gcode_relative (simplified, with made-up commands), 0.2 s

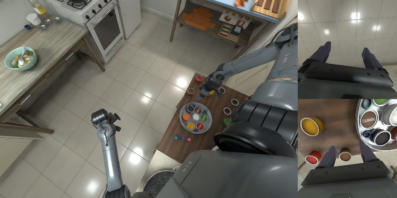R 164 -568 90, 0 0 -100, -21 98 0, 70. L 462 33 124, 0 0 -100, 0 100 0, 94. Base. Camera 199 -40 916, 25 -26 -93, -72 -69 0

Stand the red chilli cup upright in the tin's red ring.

T1 G91 G1 X25.3 Y-42.9 Z0.2
